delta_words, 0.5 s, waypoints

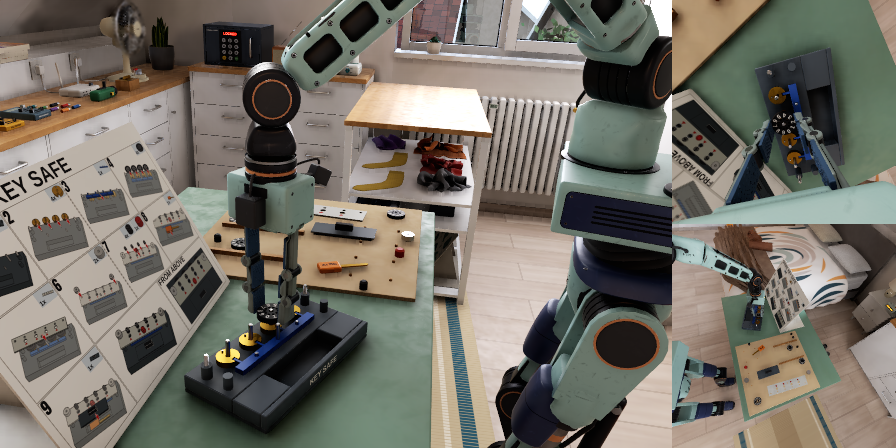R -70 403 657, 0 100 0, 85 0 -52, 37. Base. Camera 476, 2 40 92, 100 -5 0

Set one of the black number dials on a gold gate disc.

R down 14 close 9
